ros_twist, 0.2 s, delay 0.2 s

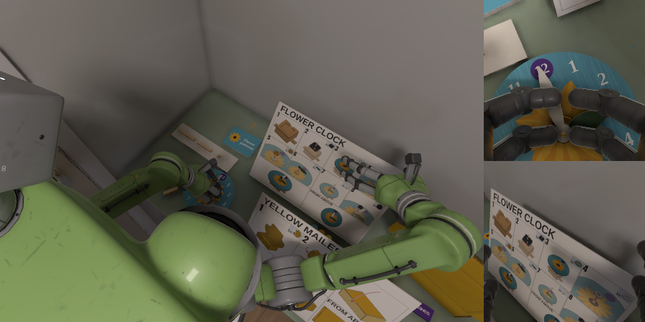R 459 -418 361, 74 35 -57, 43 -90 0, 126, tips 18 -74 147, 18 74 147, -18 74 147, -18 -74 147. L 368 -11 84, 36 -27 -89, -63 -78 -2, 5, tips 18 10 131, 18 -10 131, -18 -13 130, -18 12 130. Base. Camera 39 -274 991, 43 21 -88, 40 -92 -2

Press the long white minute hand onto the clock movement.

right_twist: {linear: {x: 0.000, y: 0.000, z: 0.000}, angular: {x: 0.00, y: 0.00, z: 0.00}}
right_gripper: {position: 0.126}
right_thumb: {thumb_x: 0.000, thumb_y: 0.000, thumb_z: 0.000}
right_index: {index_x: 0.000, index_y: 0.000, index_z: 0.000}
right_middle: {middle_x: 0.000, middle_y: 0.000, middle_z: 0.000}
right_ring: {ring_x: 0.000, ring_y: 0.000, ring_z: 0.000}
left_twist: {linear: {x: 0.000, y: 0.002, z: 0.013}, angular: {x: -0.01, y: -0.01, z: 0.00}}
left_gripper: {position: 0.005}
left_thumb: {thumb_x: 0.000, thumb_y: 0.000, thumb_z: 0.000}
left_index: {index_x: 0.000, index_y: 0.000, index_z: 0.000}
left_middle: {middle_x: 0.000, middle_y: 0.000, middle_z: 0.000}
left_ring: {ring_x: 0.000, ring_y: 0.000, ring_z: 0.000}
cmd_vel: {linear: {x: 0.000, y: 0.000}, angular: {z: 0.00}}
